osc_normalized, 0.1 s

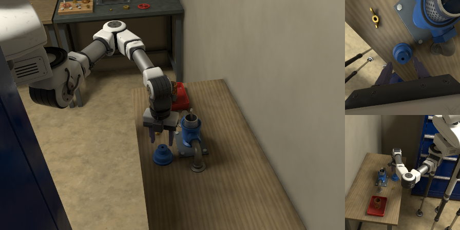R 522 -153 890, 0 0 -100, 71 -71 0, 54. Base. Camera 146 -868 1662, 39 67 -63, 86 -52 -1

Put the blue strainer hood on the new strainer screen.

[-0.001, 0.000, -0.051, 0.000, 0.000, 0.000, 0.01, 0.000, 0.000, 0.000]
